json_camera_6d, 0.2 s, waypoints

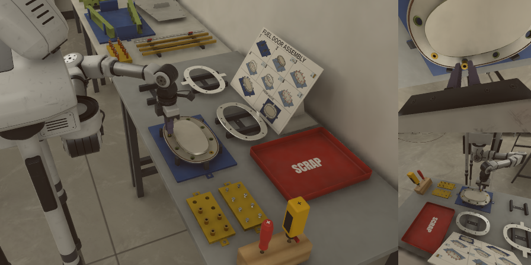R -111 -14 1410, 0 79 62, 40 57 -72, 16. Base. Camera 1788, 1 -79 -62
{"arm": {"position": [-0.111, -0.014, 1.410], "rotation": [0.914, -0.248, 0.320, 0.405, 0.567, -0.717], "gripper": 0.016}, "base": [0.000, 0.000, 0.000]}

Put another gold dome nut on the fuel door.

{"arm": {"position": [-0.110, -0.010, 1.414], "rotation": [0.914, -0.248, 0.320, 0.405, 0.567, -0.717], "gripper": 0.000}, "base": [0.000, 0.000, 0.000]}
